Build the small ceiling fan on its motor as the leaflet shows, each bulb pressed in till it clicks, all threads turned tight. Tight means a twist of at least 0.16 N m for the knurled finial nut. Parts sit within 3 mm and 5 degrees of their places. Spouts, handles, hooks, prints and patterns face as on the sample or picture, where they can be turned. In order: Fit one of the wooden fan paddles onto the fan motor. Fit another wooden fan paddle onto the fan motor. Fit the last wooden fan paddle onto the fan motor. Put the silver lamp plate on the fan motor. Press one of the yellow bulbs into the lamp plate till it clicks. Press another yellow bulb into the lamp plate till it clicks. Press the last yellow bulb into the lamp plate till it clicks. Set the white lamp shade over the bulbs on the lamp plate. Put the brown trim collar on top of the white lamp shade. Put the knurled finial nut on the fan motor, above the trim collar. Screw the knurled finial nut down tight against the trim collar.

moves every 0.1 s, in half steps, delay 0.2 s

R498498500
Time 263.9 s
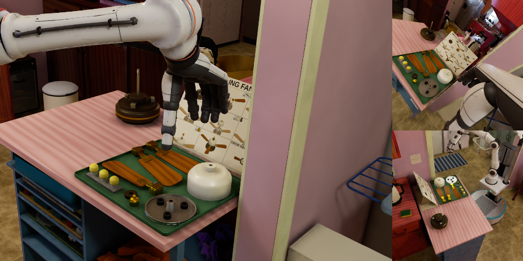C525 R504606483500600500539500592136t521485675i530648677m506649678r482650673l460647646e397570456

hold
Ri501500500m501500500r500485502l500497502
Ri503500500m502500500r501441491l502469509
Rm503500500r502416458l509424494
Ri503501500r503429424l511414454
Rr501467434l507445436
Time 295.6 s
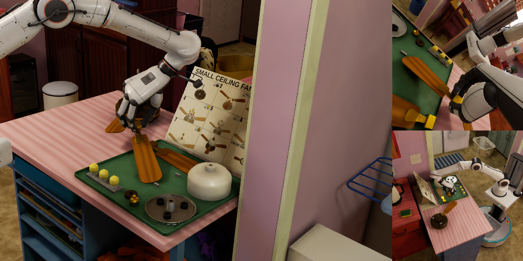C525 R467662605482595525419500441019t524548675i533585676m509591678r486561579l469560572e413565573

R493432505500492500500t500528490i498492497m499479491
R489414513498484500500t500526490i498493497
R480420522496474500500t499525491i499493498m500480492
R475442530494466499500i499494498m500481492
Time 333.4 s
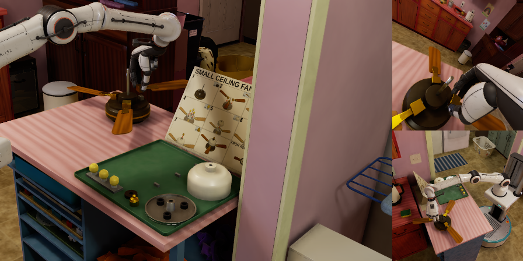C525 R461659689496600499448498585025t522542676i533589678m508589677r486561579l469560572e407582596

R498518498502500498500
R498516498
R500524498t503535487i497481493
R500528500
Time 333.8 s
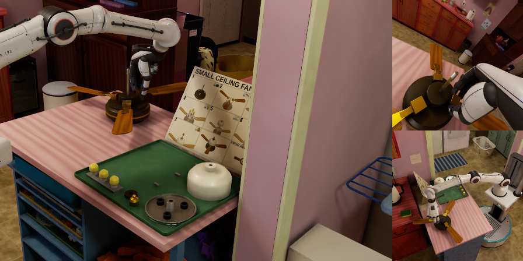C525 R461664689497600500448498585025t523543676i534589678m508588677r486561579l469560572e407583596

R500526498
R496504498
hold
hold
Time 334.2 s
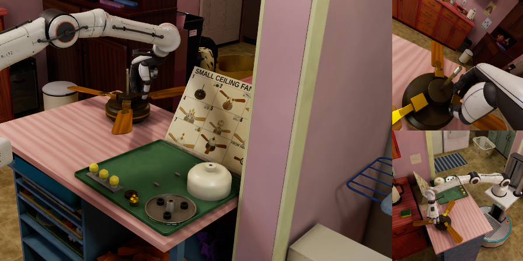C525 R461668689497600500447498585025t522542676i535588678m508589677r486561579l469560572e408585597

Rt503526492i497486496m500488495
Rt501509498i499495499m500496499
Rt500499500i500501500m500501500
Rt500499500m500501500
Rt500499500i500502500m500502500
Rt500499500i500502500m500502500
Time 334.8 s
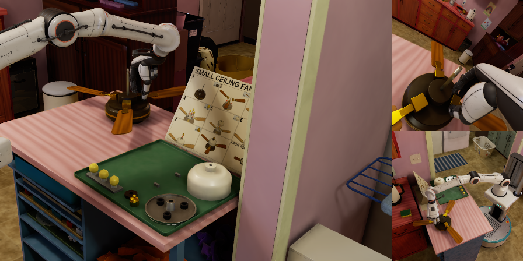C525 R461668689497600500448498585027t521541677i534589678m508590678r486561579l469560572e408584597

Rt501495500i500506500m500505500r500499502l500499502
hold
Rt500497500r500497508l501498505
Rt499500500m501502500r500498506l502497508
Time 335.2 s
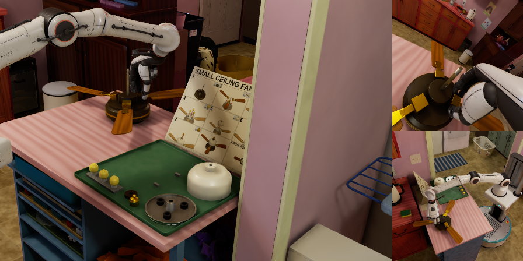C525 R461668689497600500448498585033t521538677i534592678m508593678r486561580l468560572e408584597

Ri499501500m501501500l501498505
Rt500501500r500500503
Rr500500503l500500502
hold
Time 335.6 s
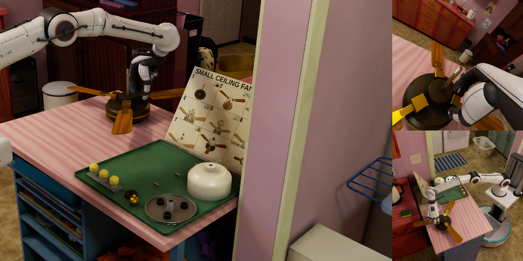C525 R461668689497600500448498585039t521536677i534596678m509597678r486558587l469556580e408584597

Rr500500503l501500502
Rr500500503l501500502
Rr500500503l501500502
R498498498r500499502
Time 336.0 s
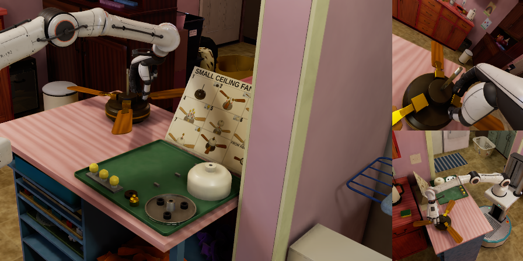C525 R461668689497600500448498585039t521536677i533597678m509597678r486558591l470556582e408584597

Rl500499501
hold
R498498498
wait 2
R498480498t500503500i500498500m500499500
R501462492t501509498i500495499m500496499r500501498l501501498
R505450470500508500500t500503499i500498499m500498499r500501500l501500500
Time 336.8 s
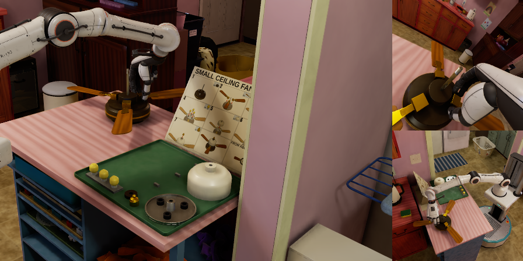C525 R461667689497600500448498585039t521536677i533597678m509597678r486557594l469555584e408584596

R510454441500516500500t500509498i500495499m500495498r500501498l501501498
R517472415500524500500t499497501i500501501m500500501r500500501l500500501
R520492402500528500500i500501501m500501501l500500501
R520502398498528500500
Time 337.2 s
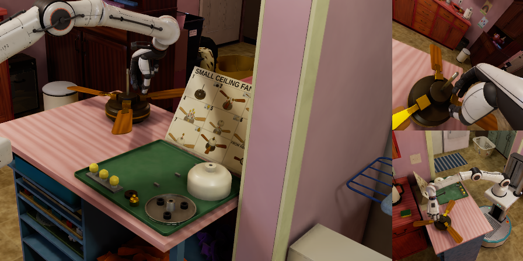C525 R463658680497600501455498589027t522544675i533592677m509592677r486558592l470556583e405567588

R520502398498528500500
R520502398498528500500
R523500394498530500500
R520500400498528500500
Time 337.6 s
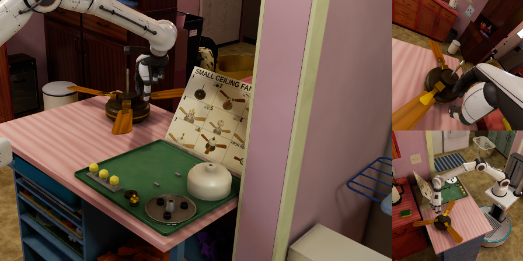C525 R468659657497600501476498597033t521540676i533594678m509594678r486557593l470556584e401552574

R520502398498528500500
R520502400498528500500
R522500400498528500500
R522500398498528498500
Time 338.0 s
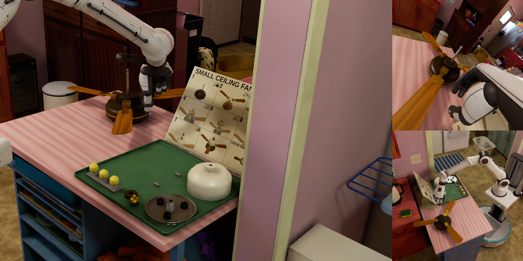C525 R473659635498600502499498600033t521540676i533594678m509594678r486557593l470556584e397544563

R520502398496528498500
R520502398496528500500
R520502398498530500500
R522500398498530500500
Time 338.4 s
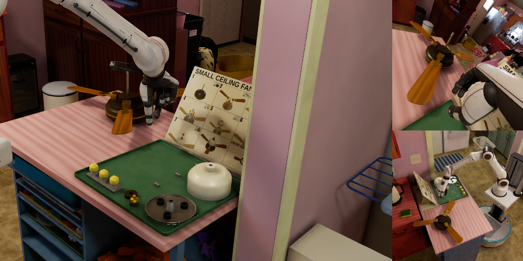C525 R478660612499600502521498598033t521540676i533594678m509594678r486557593l470556584e393539553

R522502398496528500500
R522502398496528500500
R520502402498528500500
R522500402498528500500
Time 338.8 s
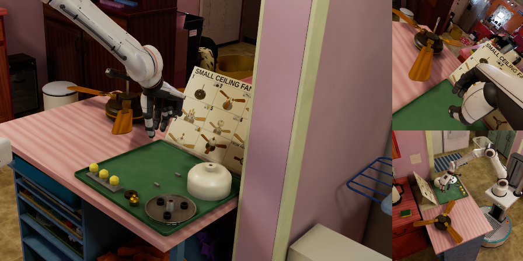C525 R483660592499600502540499592033t521540676i533594678m509594678r486557593l470556584e391537547

R522500400496528500500
R522502400496528500500
R522502400498530500500
R522502400498530498500
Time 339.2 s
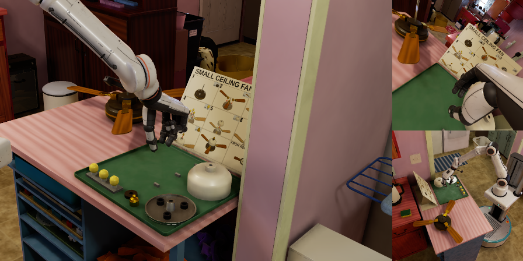C525 R487661569499600502559499581033t521540676i533594678m509594678r486557593l470556584e389535540

R522502400496528498500
R522502402496528500500
R524504402496528500500
R521510410496526500500
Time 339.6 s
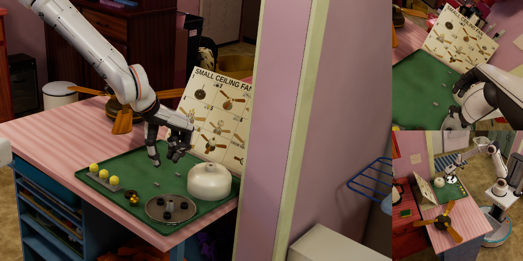C525 R493662544500600501578499563033t521540676i533594678m509594678r486557593l470556584e389536532

R518518421498524500500
R511526453498514500500
R504530482
R502518500
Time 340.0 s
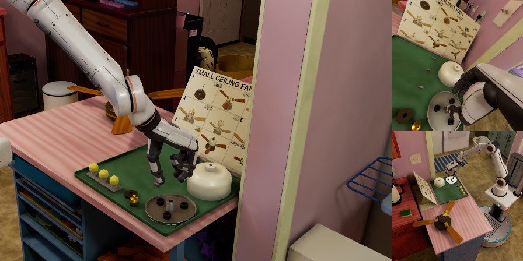C525 R497665525499600501588500547033t521540676i533594678m509594678r486557593l470556584e392539527

hold
hold
hold
hold
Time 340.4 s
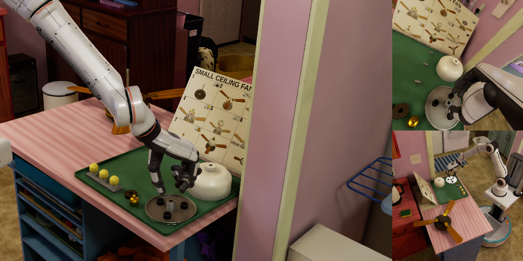C525 R498669524500600500588500547033t521540676i533594678m509594678r486557593l470556584e393539527

hold
R500498504
hold
hold
hold
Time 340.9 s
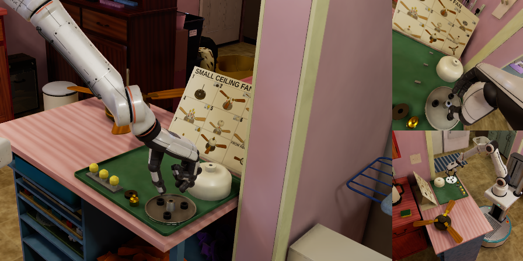C525 R498669524500600500588500547033t521540676i533594678m509594678r486557593l470556584e393539527

R496514502
R494528501500502500500
R494542499
R494544499
